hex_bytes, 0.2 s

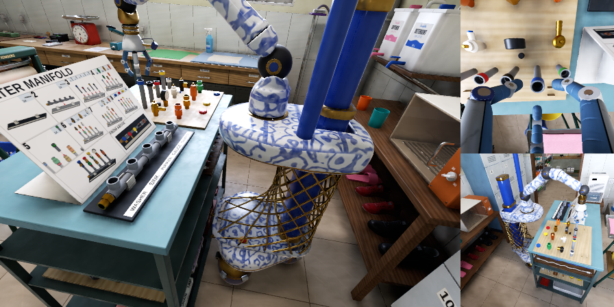R -374 266 931, 0 100 0, -66 0 -75, 55, tips 0 -35 147, 31 18 146, -31 18 147. Base. Camera 1235, 3 58 82, 100 -6 0

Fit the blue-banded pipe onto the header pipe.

8038038AB800800800AE080081A8007E67F380081A7F3800800800800
